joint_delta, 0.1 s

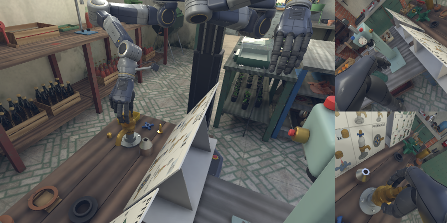R joints 42 91 -109 98 56 -47 59, 542 -138 125, -1 0 -100, 97 25 -1, 45, tips 15 17 124, 24 77 125, 7 77 125, -10 40 66, -21 39 60. L joints -36 105 59 114 -80 -104 -75, 422 293 375, 0 0 -100, -100 0 0, 96, tips 15 12 123, 21 -106 124, 4 -106 125, -13 -107 122, -28 -104 102. Torso joints 608. Base. Camera 1022 224 546, -76 -32 -56, -41 91 4

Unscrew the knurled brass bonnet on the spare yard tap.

R438463530500414305751499t500500500i500500500l500500500 L501499503501502501499500 T501 B500500500
